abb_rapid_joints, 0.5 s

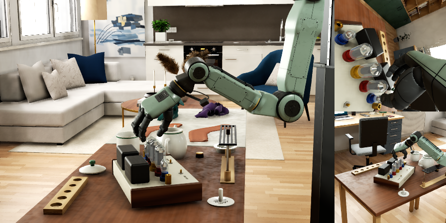R joints 11 4 116 -12 -77 -28, 583 -150 169, 3 -48 -88, 99 10 -2, 47, tips 19 23 148, 31 89 150, 8 89 150, -13 48 80. Torso joints 694. Base. Camera 1220 1371 548, -41 -89 -18, -91 42 -1
MoveAbsJ [10.6,4.0,115.8,-12.0,-76.5,-28.0], vmax, fine, tool0;
g_MoveTo 46.6;
Set_thumb [19.3,23.0,148.1];
Set_index [30.8,88.7,150.0];
Set_middle [7.8,88.8,149.5];
Set_ring [-13.3,48.2,79.7];
Set_torso [694.4];
Set_base [0.0,0.0,0.0];

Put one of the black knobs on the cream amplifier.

MoveAbsJ [10.5,6.0,119.1,-11.8,-81.9,-29.1], vmax, fine, tool0;
g_MoveTo 46.9;
Set_thumb [19.5,23.1,148.2];
Set_index [30.7,88.6,150.0];
Set_middle [7.8,89.6,149.5];
Set_ring [-13.3,48.2,79.8];
